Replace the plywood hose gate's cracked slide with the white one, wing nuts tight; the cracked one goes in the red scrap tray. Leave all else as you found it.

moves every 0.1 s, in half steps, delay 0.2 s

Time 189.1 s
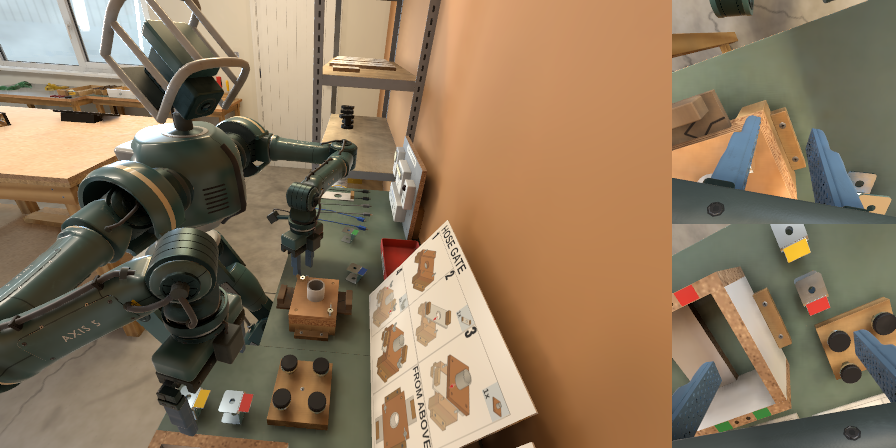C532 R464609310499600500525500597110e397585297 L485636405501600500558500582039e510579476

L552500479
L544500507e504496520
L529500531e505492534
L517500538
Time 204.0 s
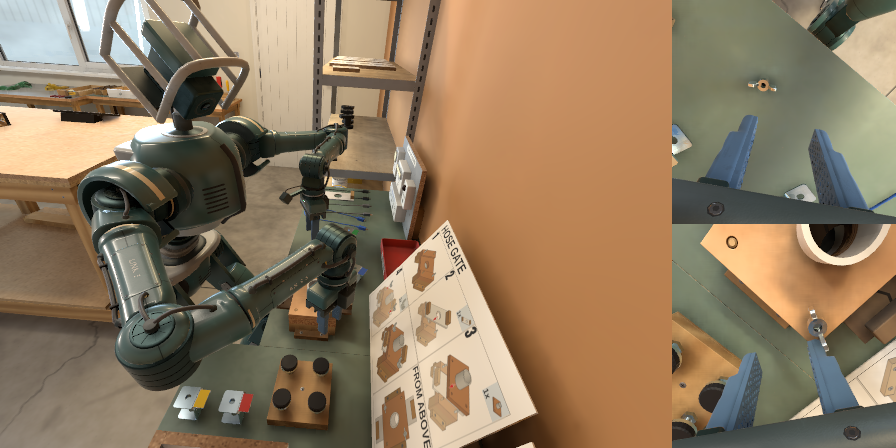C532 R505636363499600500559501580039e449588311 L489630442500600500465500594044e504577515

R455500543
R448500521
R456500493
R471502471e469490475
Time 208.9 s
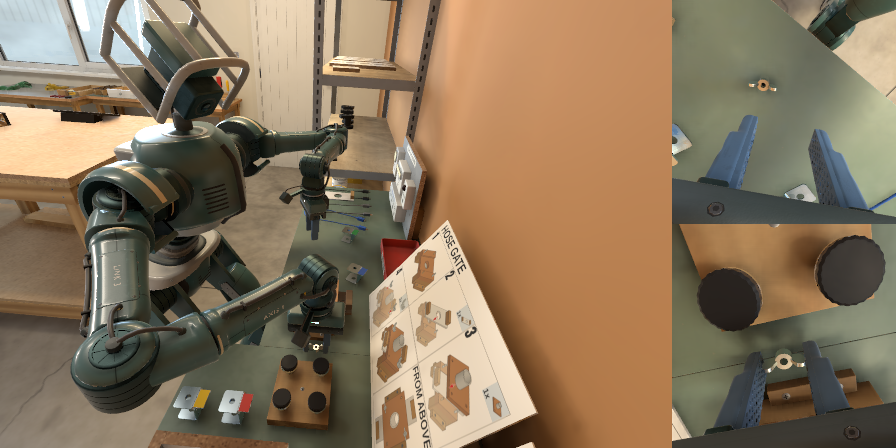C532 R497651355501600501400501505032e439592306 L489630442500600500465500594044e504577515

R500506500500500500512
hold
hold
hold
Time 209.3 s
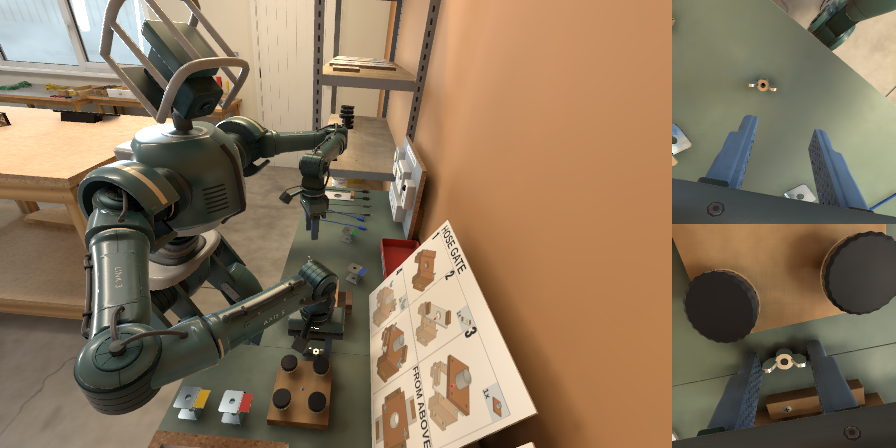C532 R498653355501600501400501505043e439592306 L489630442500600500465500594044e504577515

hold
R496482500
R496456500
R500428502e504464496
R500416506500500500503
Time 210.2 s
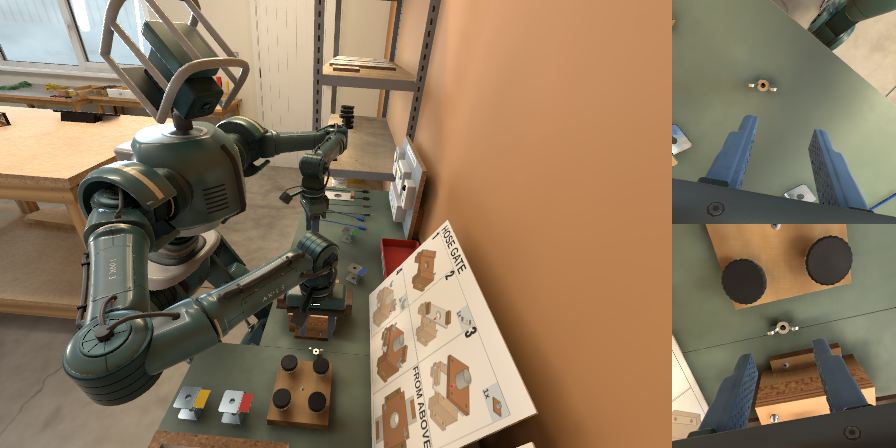C532 R497632358501600501400501506050e442583306 L489630442500600500465500594044e504577515

R494484588
R494498588500500500503
R496504574
R497508554500500502500
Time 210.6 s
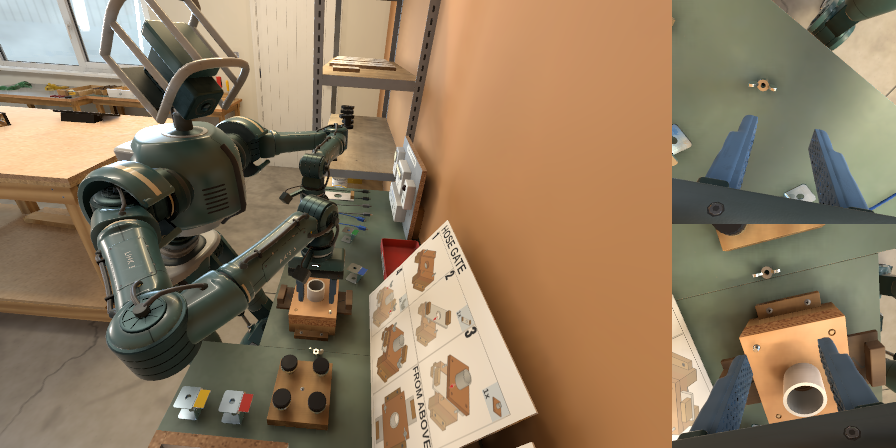C532 R496625372501600500400501505055e451582312 L489630442500600500465500594044e504577515

R497506530
R500502510500500500500
R500500500
hold
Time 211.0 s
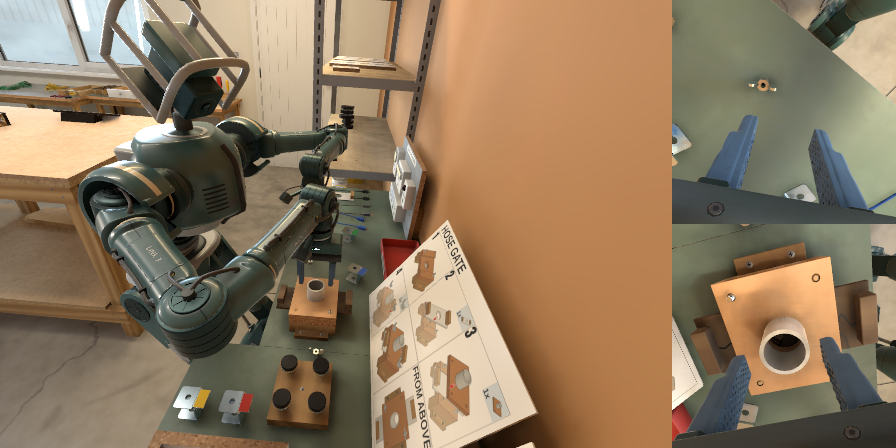C532 R495626385500600500400500505058e459582319 L489630442500600500465500594044e504577515

R500504500
R500524500e496504496
R500544498
R500546500
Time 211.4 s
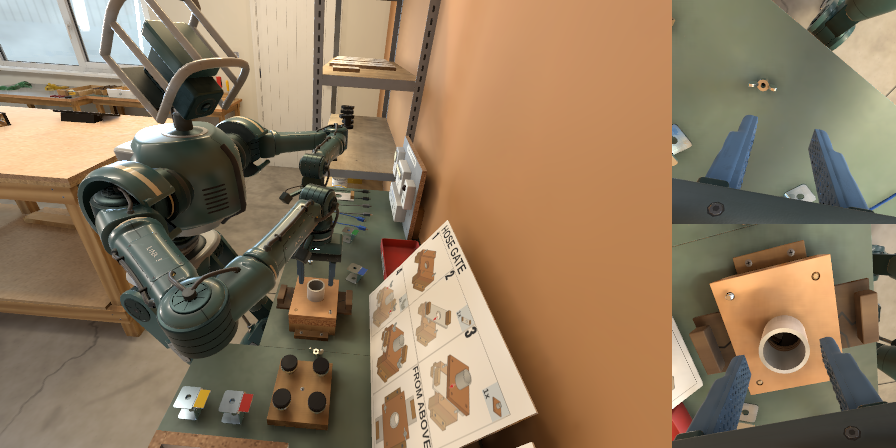C532 R495627385501600500400501505058e459583319 L489630442500600500465500594044e504577515

R500536500
R500520500
hold
hold
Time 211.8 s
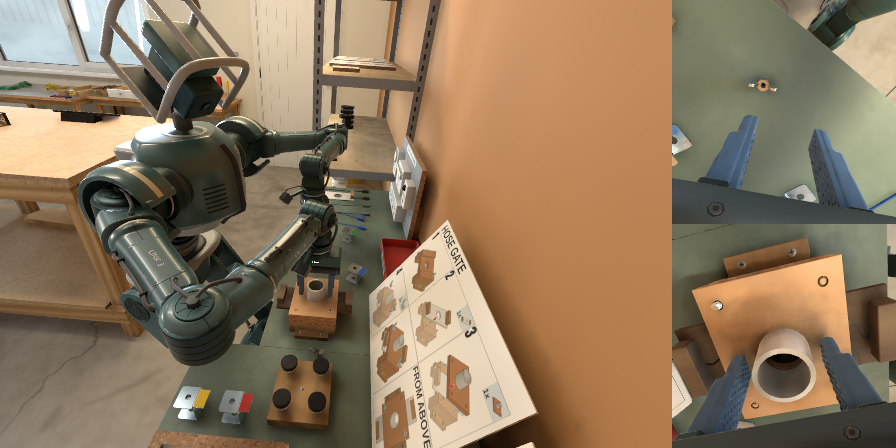C532 R495636385500600500400500505058e458586319 L489630442500600500465500594044e504577515

R500500500500500500460
R500500500500500500460
R500500500500500500460
R500500500500500500460
R500500500500500500490
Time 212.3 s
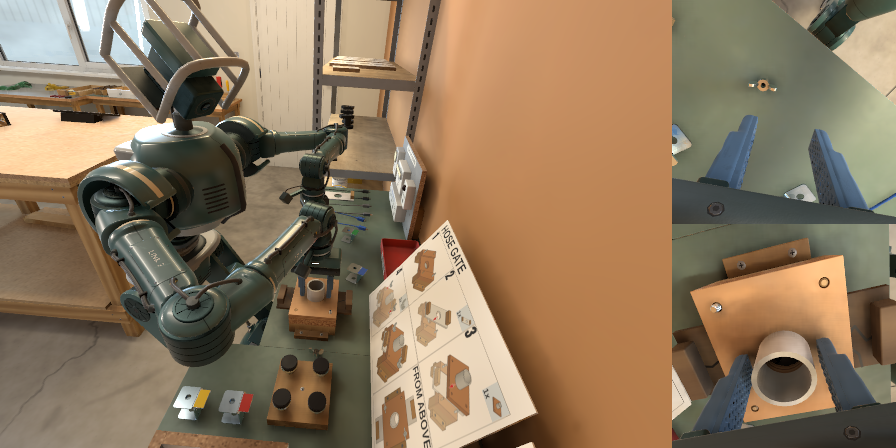C532 R495636385501600500400501505049e458586318 L489630442500600500465500594044e504577515

R500500500500500500490
R500500500500500500490
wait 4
R500488500 L508498482500518500500
R500476500 L517496460500538500497
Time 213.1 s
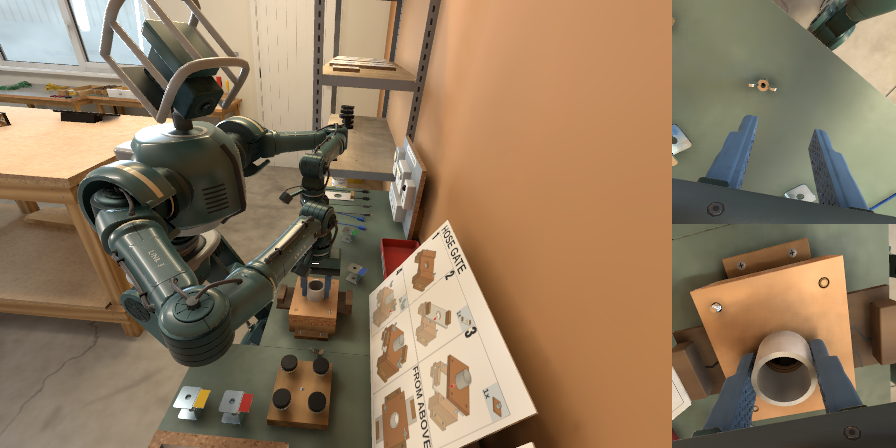C532 R495636385500600500400500505042e458586318 L489630442500600500465500594044e504577515

R500464498 L525496441500556500500
R500458492 L532498431500568500497
R495462464 L534500427500572498500e518496432
R489468434 L534500425498572498500e512494430
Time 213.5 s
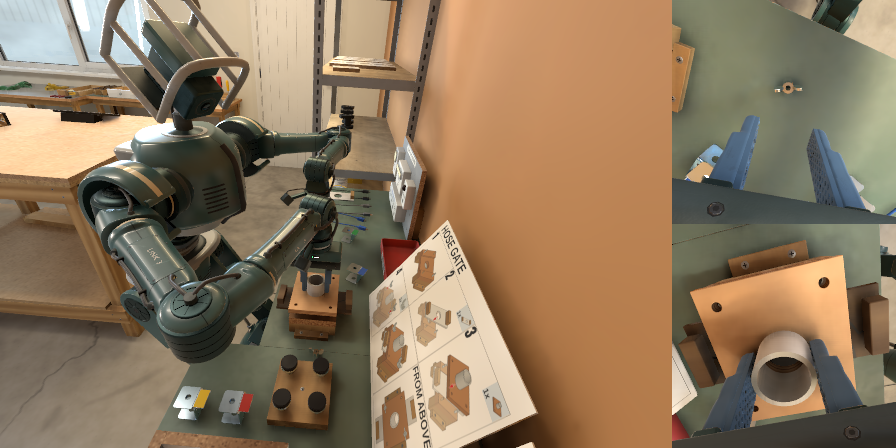C532 R495631384500600500400500505042e458584318 L494630432500600501497499600040e507577507

R486480414 L534500423498572500500e509496434
R484492408 L534498425500574500496
R486498406 L536496425500574498500
R486500406 L534500427498572498500
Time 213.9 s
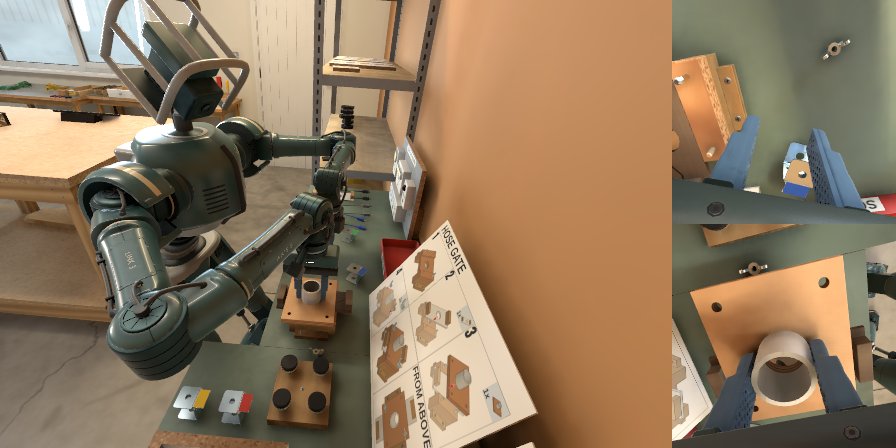C532 R493625367500600500400500505042e445581308 L502630414500600501555500583036e510576488

R486500404 L534500427498572500500
R484500404e425490468 L534500425498574500497
R484500406 L534502425498574498500
R486498410 L534502427498570498500e484494426
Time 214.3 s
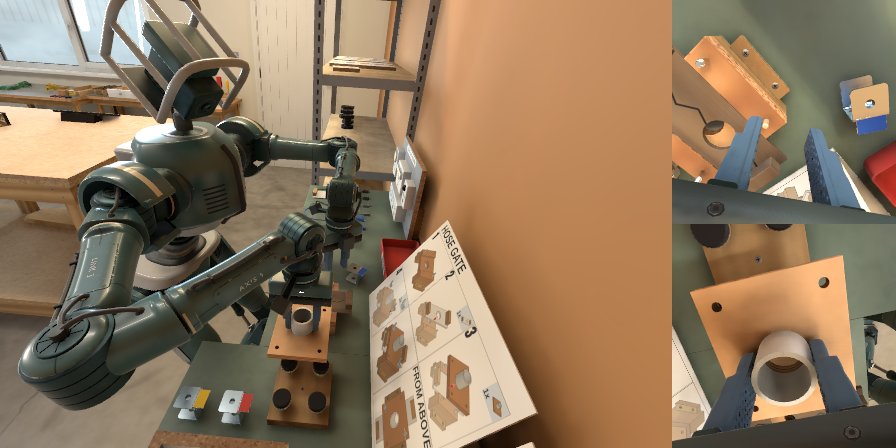C532 R490625348500600500400500505042e433581302 L509629399499600500587500549033e510577476

R488500422 L529506439498560498500
R491502440 L523508455498546498500
R495502468 L513508476500526498500
L504502492
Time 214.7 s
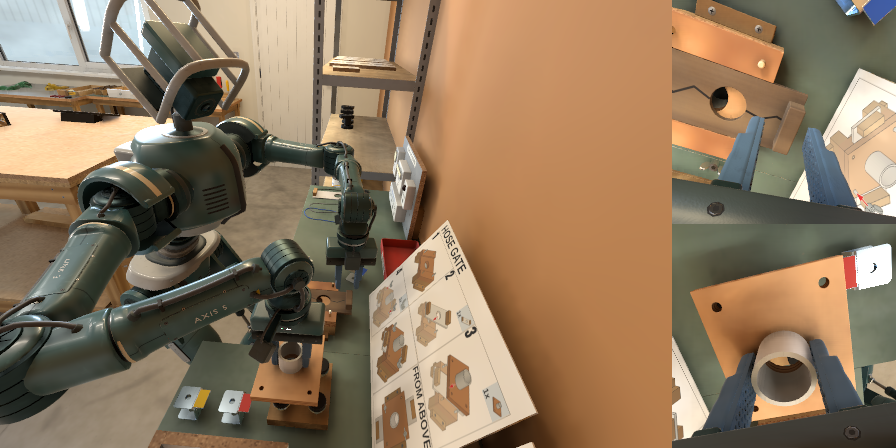C532 R487625330500600500400500505042e420580298 L515630385500600500600500502033e507576461

hold
hold
L500500500
R500498500500500498500
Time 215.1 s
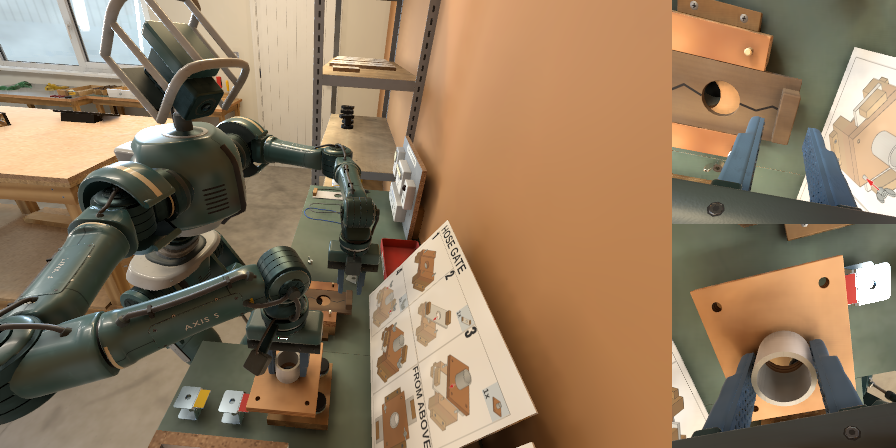C532 R486626327500600500400500505042e417580297 L516631383500600500600500495033e505577457

L500512500
L500532502500502500500
L502542502
L502538500
R500500500 L500526500
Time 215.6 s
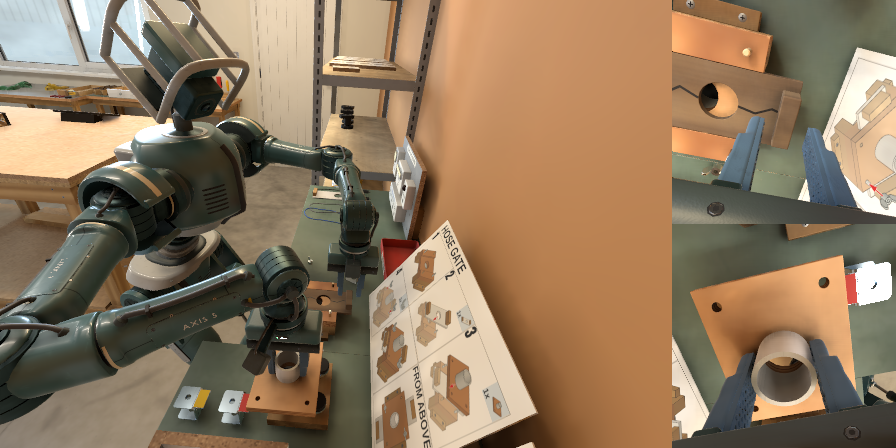C532 R486625327501600500400501505042e417580297 L516635383500600500600500494033e505580457

hold
hold
L500500500500500500467
hold
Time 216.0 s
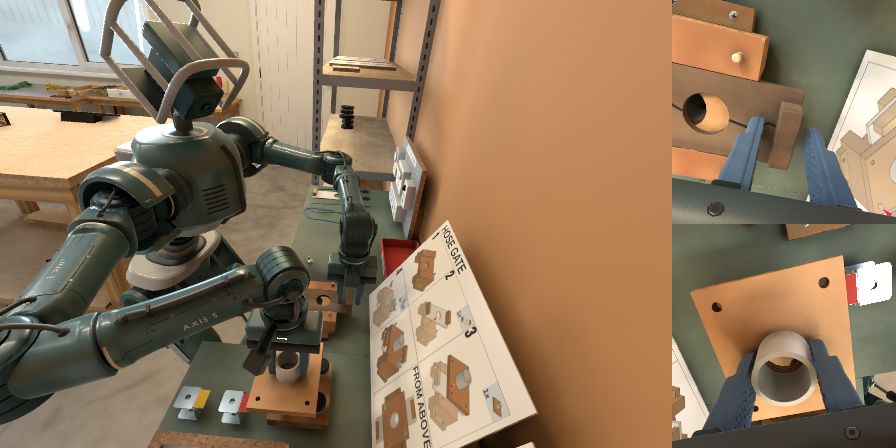C532 R486625327501600500400501505042e417580297 L516640383500600500600500494033e505582457

hold
hold
hold
hold
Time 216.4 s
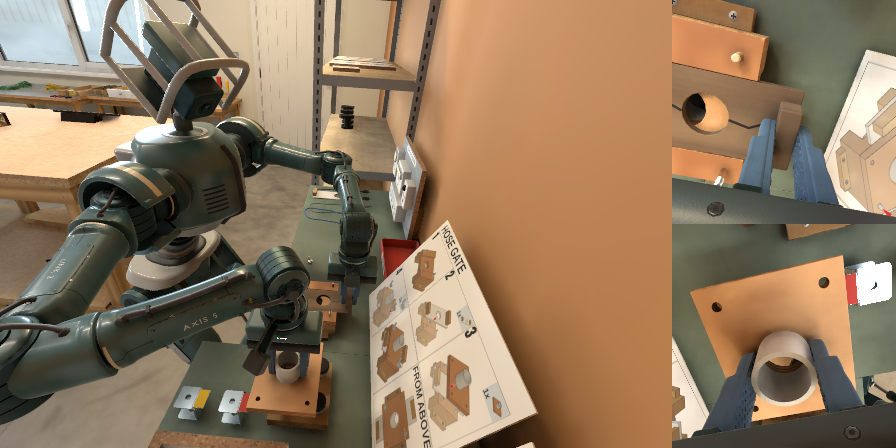C532 R486625327501600500400501505042e417580297 L516640383500600500600500494015e505582457

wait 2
L500484500
L500468504500498500500
L499456526500494500500
L497456554500488500500e519474554
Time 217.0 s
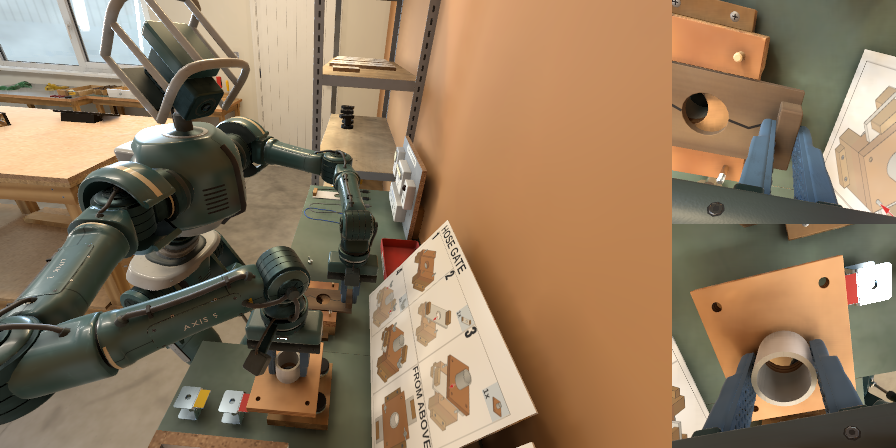C532 R486626327501600500400501505042e417580297 L516637383501600500600499494015e505580457

L494470580500482502500e520480582
L494486598500478502500e520492598
L494496608500476502500e514502606
L496498608500474502500e506502606
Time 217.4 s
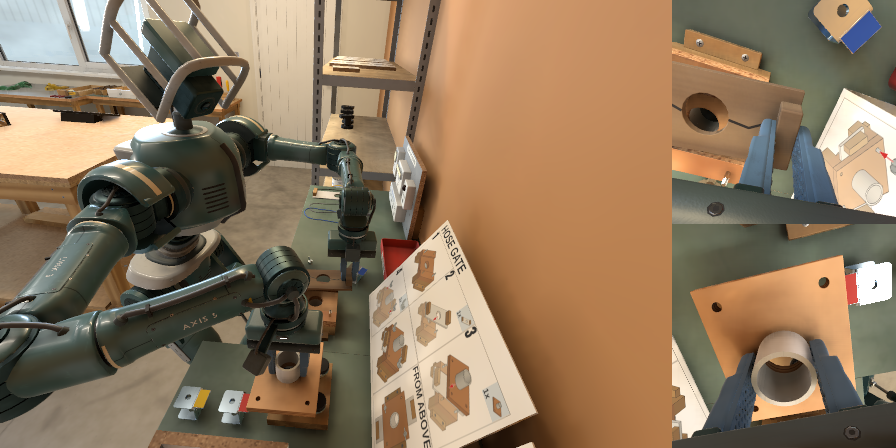C532 R486626327501600500400501505042e417579297 L515630396501600500600499505015e509576468

Re502500500 L506500608502468502500e498500604
L518500602502462502500e490496598
L532502593502456502500
L542500579502452502500
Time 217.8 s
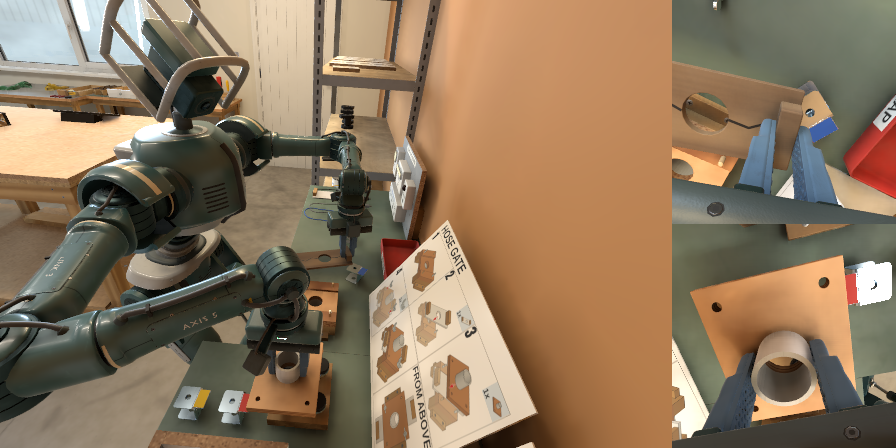C532 R486626327501600500400501505042e417579297 L516630419501600499596499526015e510576492

L551500565500452500500
L555500553500452500500
L561500541500452500500
L563500535500452500500
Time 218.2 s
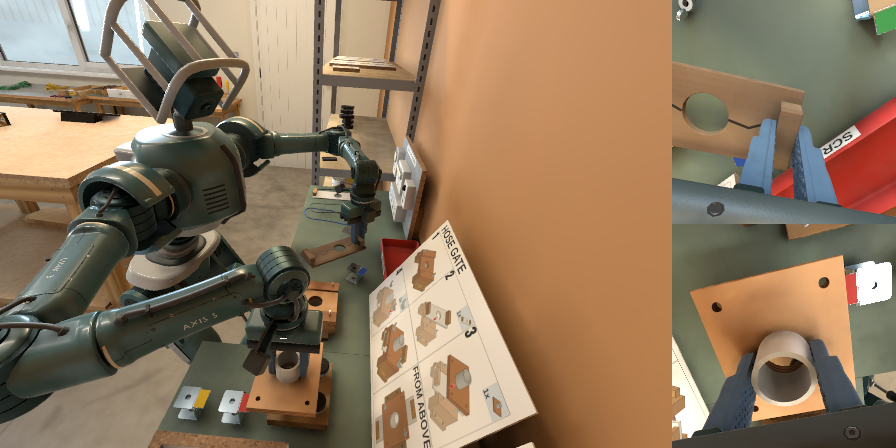C532 R486625327501600500400501505042e417579297 L525630436500600500581500558015e507577507

L565502529500452500500
L565502525500452500500
L567504524500452500500
L567506526500452500500e504498488
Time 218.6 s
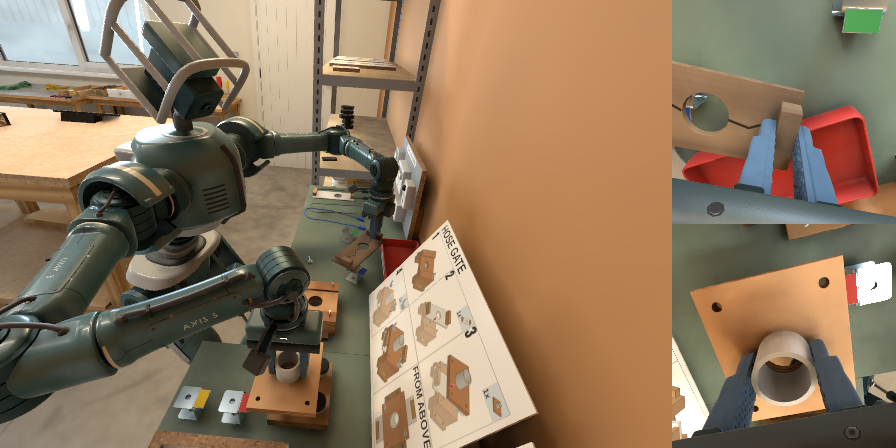C532 R486625327501600500400501505042e417579297 L539630443500600500555500584015e506577510

L565514525500452500500e506500484
L563524523500456498500e506506480
L552536517500464498500
L534540511500476498500
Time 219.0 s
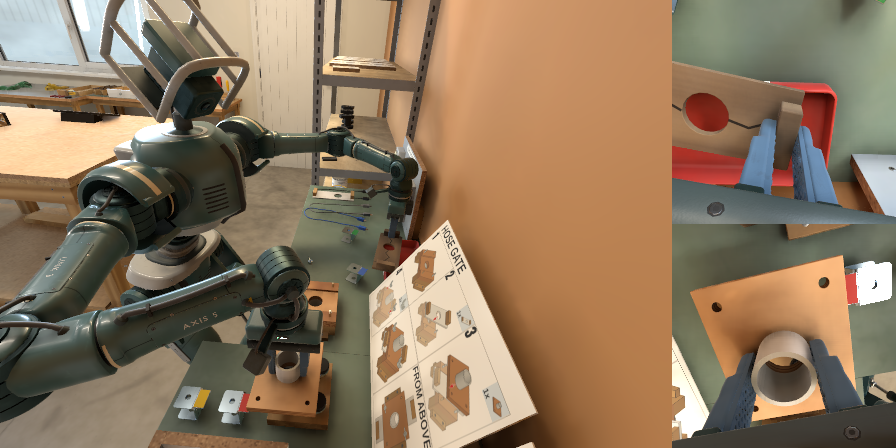C532 R486626327501600500400501505042e417579297 L555634449500600501517499599015e507578506

L516530506500488500500
L506510502
hold
hold
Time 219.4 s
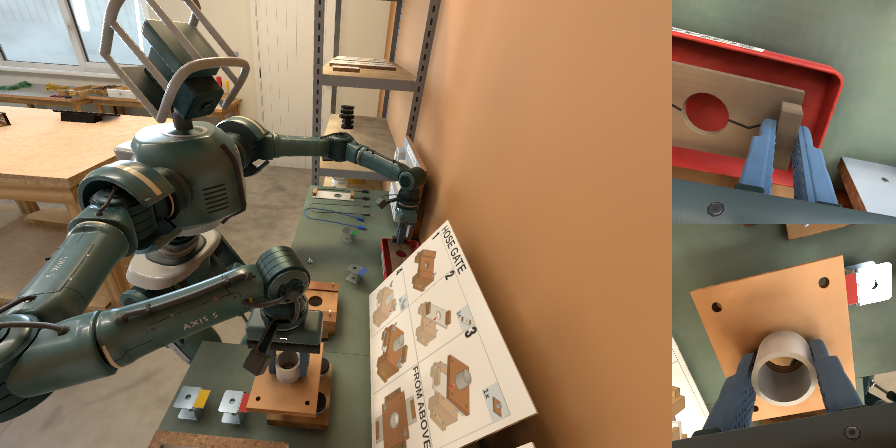C532 R486625327501600500400501505042e417579297 L560639451500600501506499600015e508581504

hold
L498524502
L496548502
L498552502
L500540500
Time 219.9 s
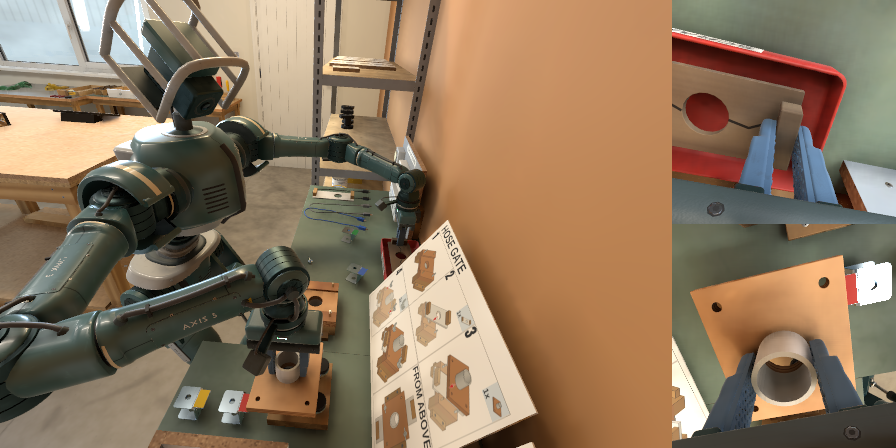C532 R486625327501600500400501505042e417579297 L560644451500600501506499600015e508583504

L500522500
L500510500500500498514
L500506500500500500513
hold
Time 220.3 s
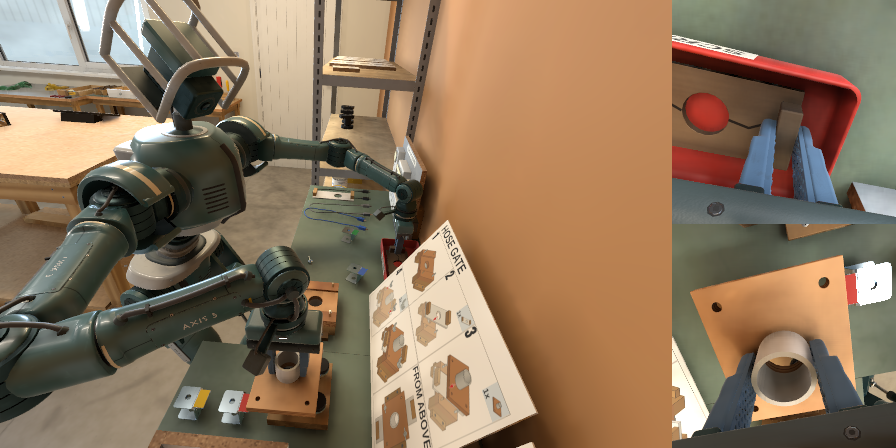C532 R486625327501600500400501505042e417579297 L560649451500600501506499600015e507586504

hold
hold
hold
L498474500
L496446504500502500500
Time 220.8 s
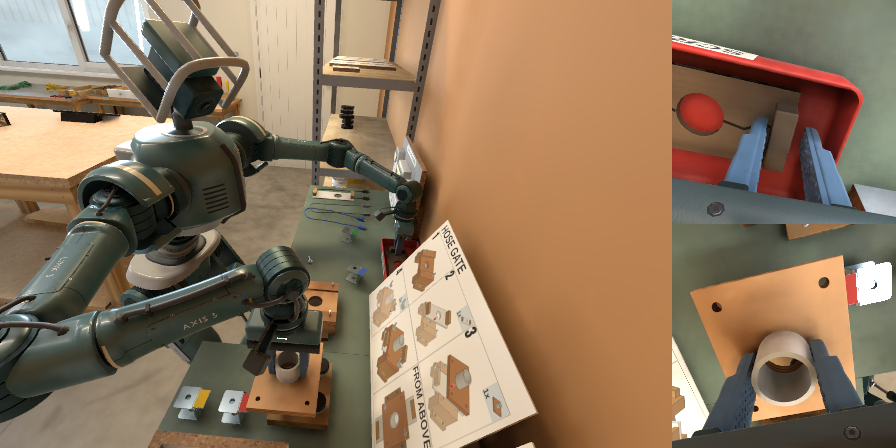C532 R486625327501600500400501505042e417579297 L560650451500600501506499600028e507586504

L478430521500512500500e493462536
L455436541500522500500
L441456557500530500500
L431478564500536500500
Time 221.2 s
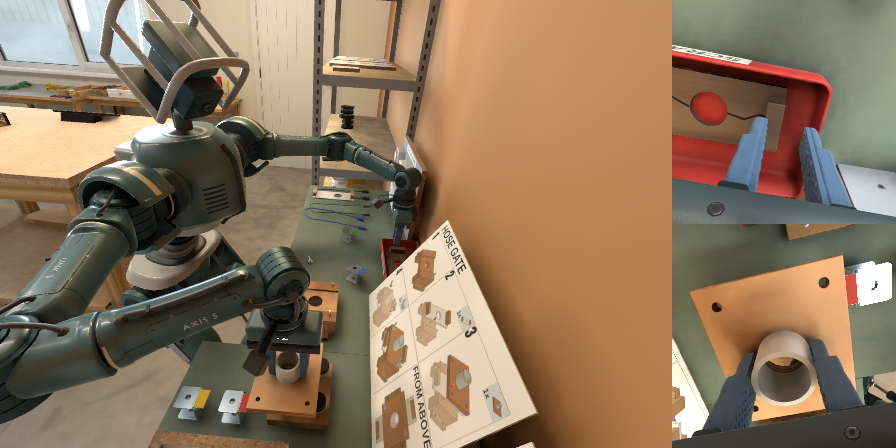C532 R486626327501600500400501505042e417579297 L555637456500600501514499599028e505580512

L426492568500538500500
L426496568500538502503
L428500568500538502500
L430502570500538502500e438494573
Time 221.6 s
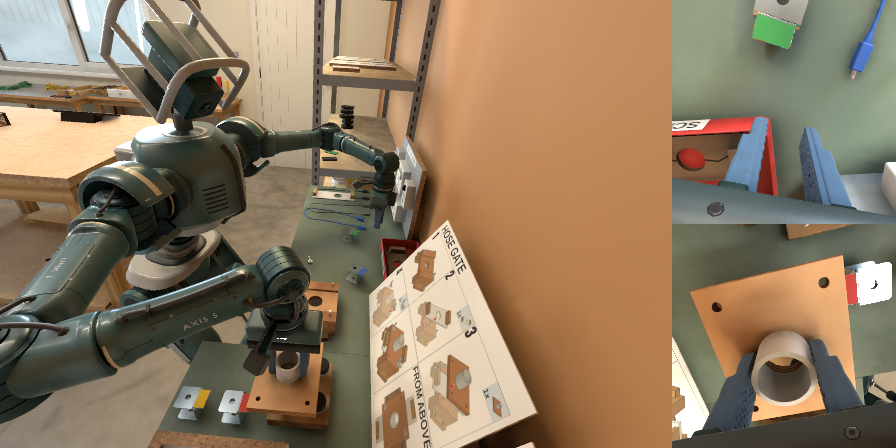C532 R486625327501600500400501505042e417579297 L541634468501600500537499593028e498579526

L438502573500536502500
L446500575502536500500
L456502577502538500500
L466502579500538502500
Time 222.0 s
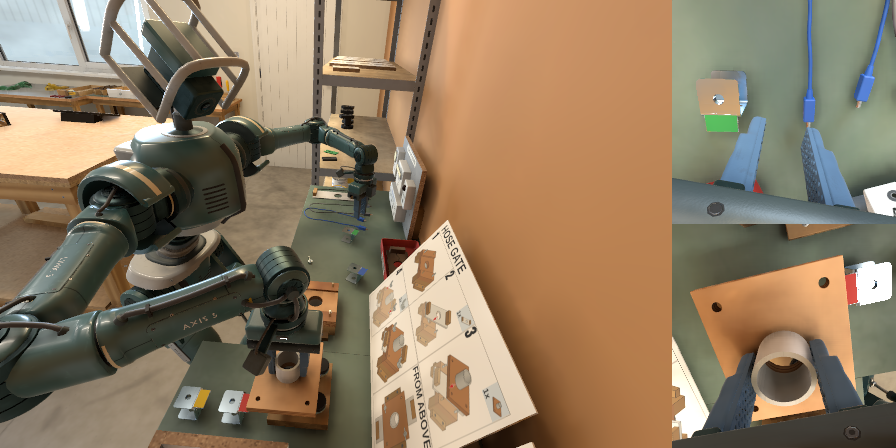C532 R486625327501600500400501505042e417579297 L526634485501600500564499577031e481578545

L476500581500536502500
L484500584500536500500
L494500588502538500500
L502500590502538500500
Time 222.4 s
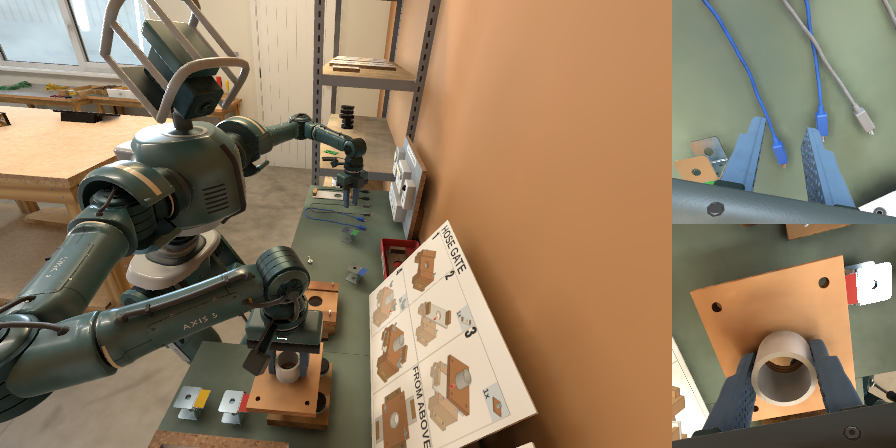C532 R486626327501600500400501505042e417579297 L520634503501600500583500556031e466578555

L512500594500538500500
L518500594500536500503
L520502596502536500500
L520504594502538500500
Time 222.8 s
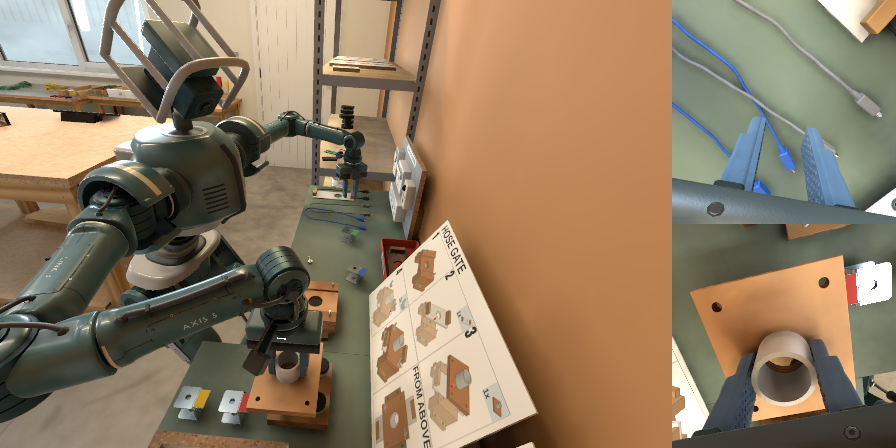C532 R486625327501600500400501505042e417579297 L522634523500600499595500531032e456577559

L522510597500538498500
L522518593500536498500
L516530574502530500500
L511536550502520500500
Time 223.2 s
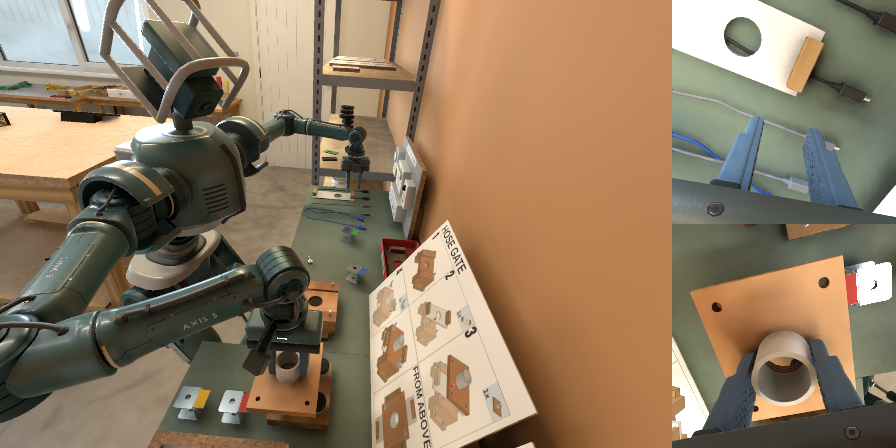C532 R486625327501600500400501505042e417579297 L527636544500600499600500503034e453577559

L505524524502510498500
L502510506
hold
L500500500500500500500
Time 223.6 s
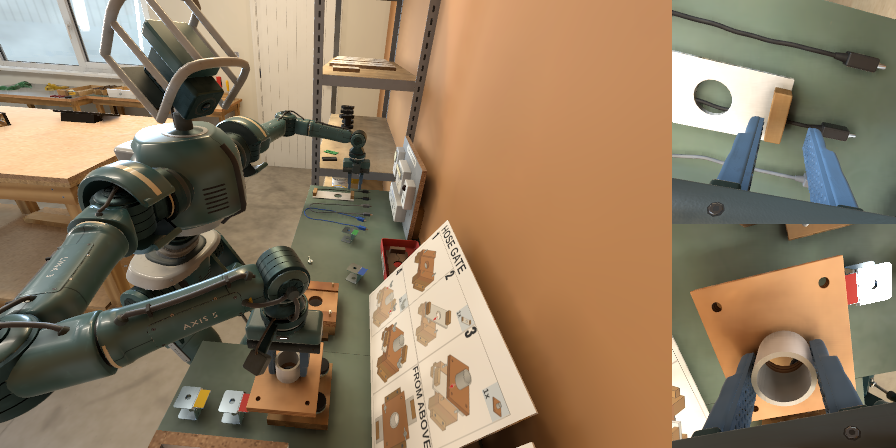C532 R486625327501600500400501505042e417579297 L528641551500600500600500494034e454578559

hold
hold
L494518500
L488538502
L490542502
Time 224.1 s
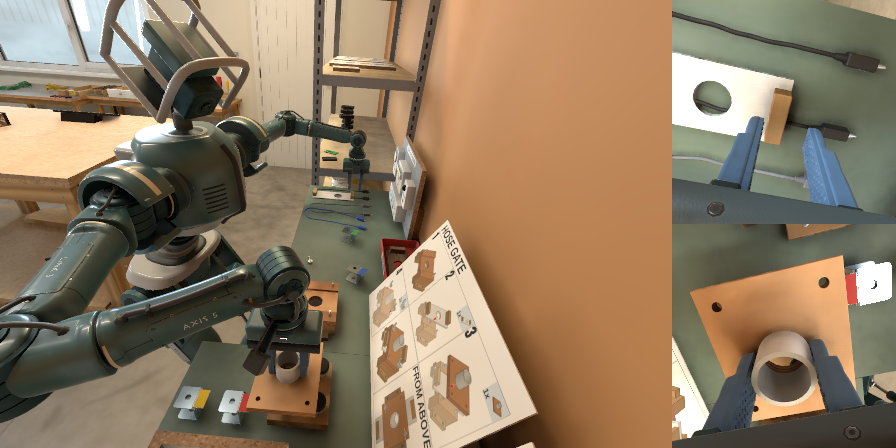C532 R486625327501600500400501505042e417579297 L528642551501600500600499494034e454578559

L496532500
L500518500
hold
hold
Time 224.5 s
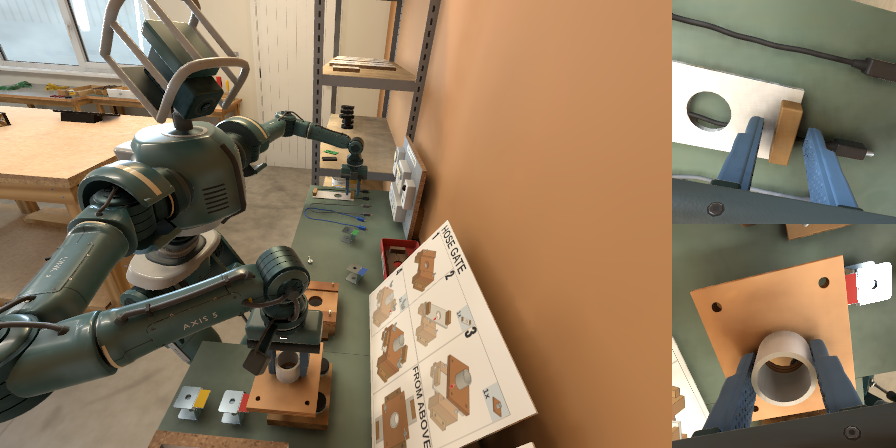C532 R486625327501600500400501505042e417579297 L526650551501600500600499494034e454578559

L500500500500500500466
hold
hold
hold
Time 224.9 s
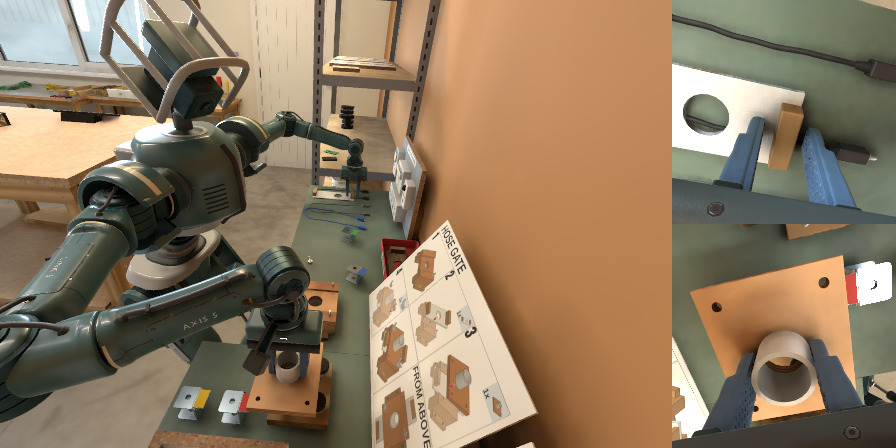C532 R486625327501600500400501505042e417579297 L526650551501600500600499494023e454578559

hold
hold
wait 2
L500470500
L500440496
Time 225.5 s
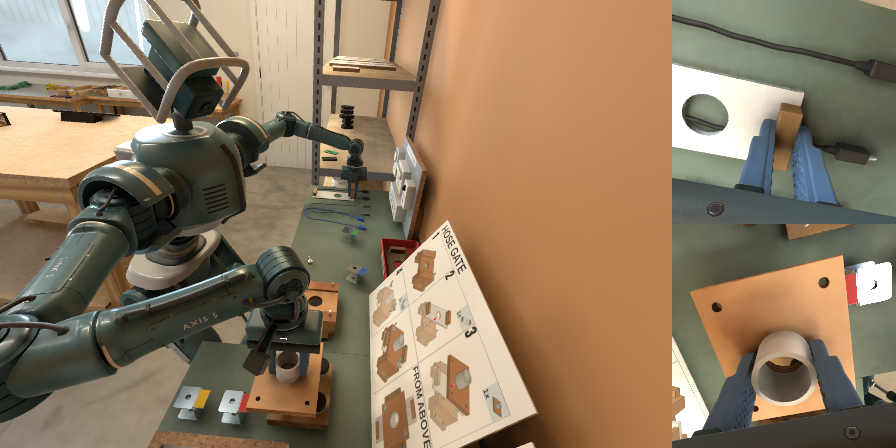C532 R486625327501600500400501505042e417579297 L526650551501600500600499494015e454578559

L498418482
L497414464
L495438434502500502500
L494466408
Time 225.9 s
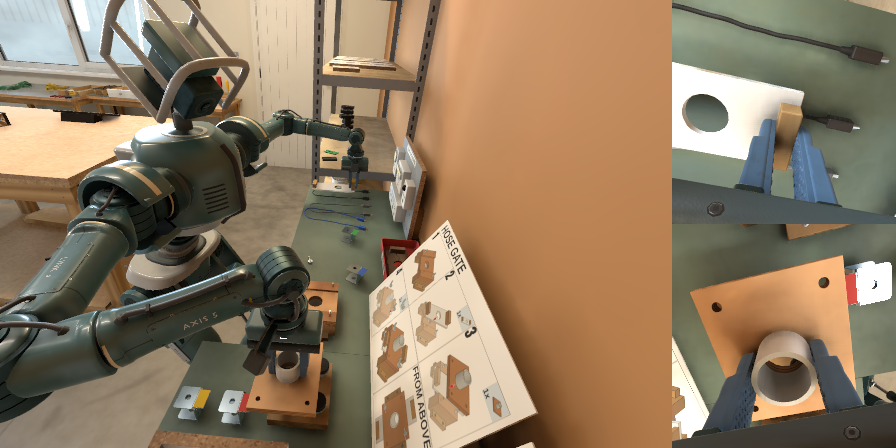C532 R486625327501600500400501505042e417579297 L526636548501600500600499494015e452577560

L494486394
L492496392500500500500
L492502392502500500500
Re500500498 L492502392e550500481
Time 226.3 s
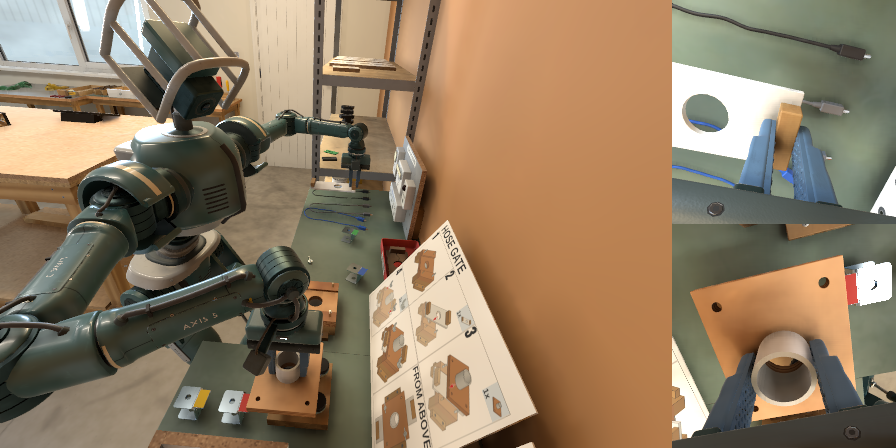C532 R486625327501600500400501505042e417579297 L525630529501600501600499494015e456577559

Re500500498 L492500392e557496475
L492498392e563498471
Re500502498 L492500392502500502500e567500463
L492500394e571498456
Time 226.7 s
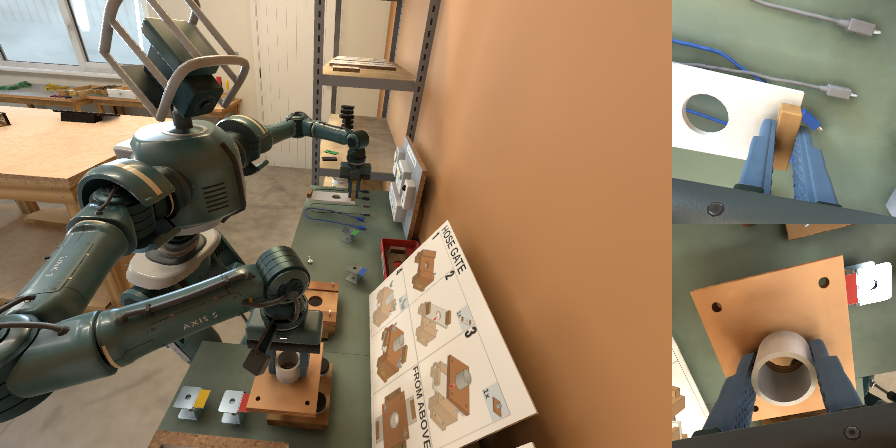C532 R486626327501600500400501505042e417579297 L524630505501600503600499494015e466577555

L494498394
L492500392500500500500
L492502392
L492500392500502500500
